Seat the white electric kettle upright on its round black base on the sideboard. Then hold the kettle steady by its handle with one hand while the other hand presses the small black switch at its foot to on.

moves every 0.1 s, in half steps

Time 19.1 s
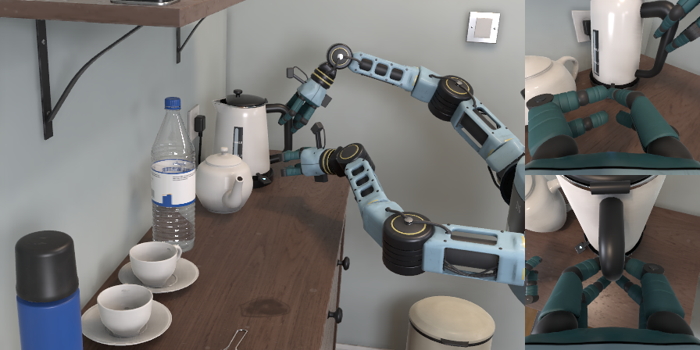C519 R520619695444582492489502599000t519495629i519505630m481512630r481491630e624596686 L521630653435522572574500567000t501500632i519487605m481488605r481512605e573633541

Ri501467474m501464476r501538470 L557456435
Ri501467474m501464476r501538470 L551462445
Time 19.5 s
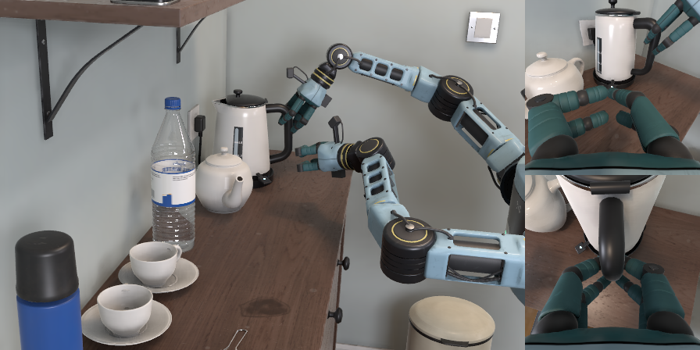C519 R520619695444582492489502599000t519495629i519505630m481512630r481491630e624596686 L529624644435522572574500567000t501500632i519487605m481488605r481512605e570631531

Ri501467474m501464476r501538470
Ri501467474m501464476r501538470
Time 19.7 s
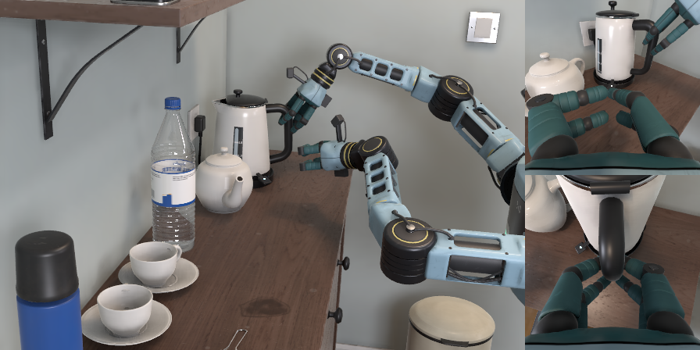C519 R520619695444582492489502599000t519495629i519505630m481512630r481491630e624596686 L530623644435523572574500567000t501500632i519487605m481488605r481512605e570631530

Ri501467474m501464476r501538470
Ri501467474m501464476r501538470
R500500496500500496500t499514493i501474483m501472484r501531480 L502498496
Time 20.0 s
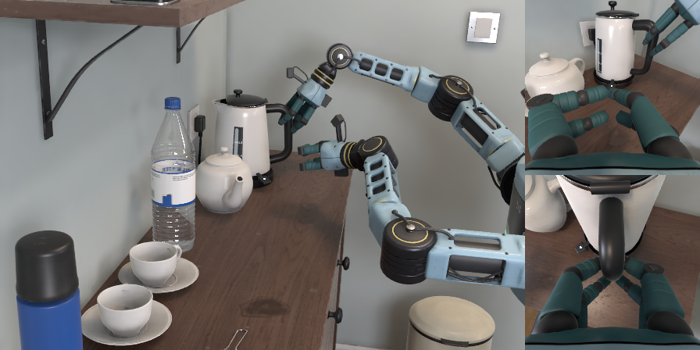C519 R520619695444582492489502599000t519495629i519505630m481512630r481491630e624596686 L530623644435523572574500567000t501500632i519487605m481488605r481512605e570631530

Rt500505498i500490495m500490496r500512495
Rt500499500i500501500m500501500r500499500
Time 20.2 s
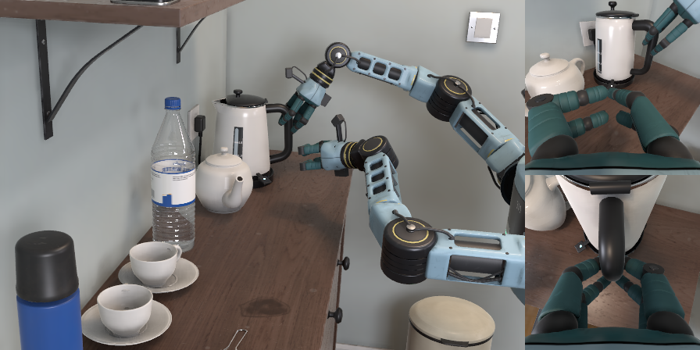C519 R520619695447584492489502599000t519495629i519506630m481512630r481491630e622596685 L530623643435523572574500567000t501500632i519487605m481488605r481512605e570631530

Rt500497500i500503500m500503500r500496500
Rt500495500i500504500m500505500r500495500
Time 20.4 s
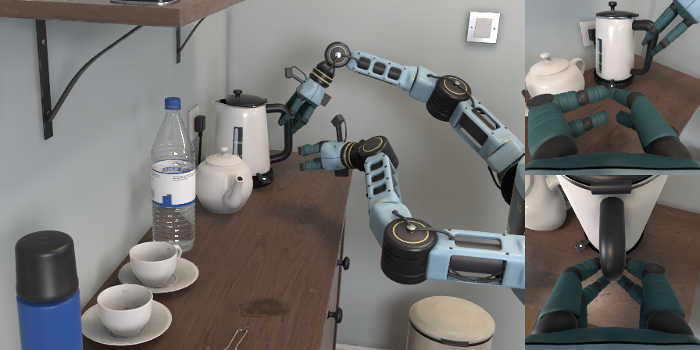C519 R520619695446584492490502599000t519493630i519508631m481514630r481489630e622596685 L530623643435522572574500567000t501500632i519487605m481488605r481512605e570631530

Rt500480500i500520499m500518500r500482500
R502500498t499474500i500525499m500523500r500477500
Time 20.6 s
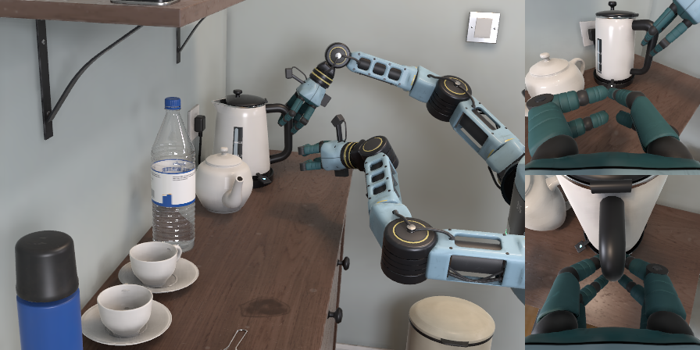C519 R520620695446584492489502599010t519487630i519513631m481519630r481484631e622596685 L530623644435523572574500567000t501500632i519487605m481488605r481512605e570631530

Rt500483501i500519500m500516500r500485500
Rt500494501i500507500m500503500r500495500
